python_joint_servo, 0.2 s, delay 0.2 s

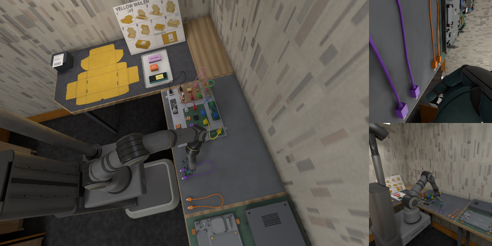R joints -1 47 14 93 141 -90 -75, 388 -25 44, -64 -3 -77, 5 -100 0, 24, tips 13 14 104, 13 65 105, 5 37 62. Torso joints 532. Base. Camera 464 -167 903, -3 41 -91, 97 -21 -12
arm.servo_j([-0.009, 0.820, 0.241, 1.620, 2.457, -1.571, -1.303])
arm.gripper.move(0.024)
arm.move_thumb(0.013, 0.014, 0.104)
arm.move_index(0.013, 0.065, 0.105)
arm.move_middle(0.005, 0.037, 0.062)
torso.move(0.532)
base.move(0.000, 0.000, 0.000)

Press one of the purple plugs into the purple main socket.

arm.servo_j([-0.011, 0.836, 0.239, 1.622, 2.453, -1.553, -1.290])
arm.gripper.move(0.023)
arm.move_thumb(0.013, 0.016, 0.104)
arm.move_index(0.013, 0.063, 0.105)
